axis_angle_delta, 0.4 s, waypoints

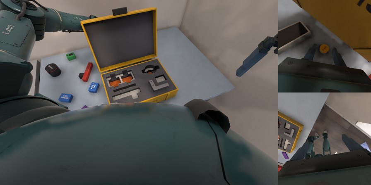R 374 -183 273, 0 0 -100, 0 -100 0, 110. L 491 328 28, -19 -68 -71, -97 26 1, 52. Base. Head 24 59. Camera 91 28 496, 47 21 -86, 41 -91 0

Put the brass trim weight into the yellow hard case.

right position: 0.0 0.0 0.0
left position: 0.0 0.0 -1.0; rotation: -0.53 -0.22 -0.82 0.2
base: 0.0 0.0 0.0
head: -0.7 -0.5
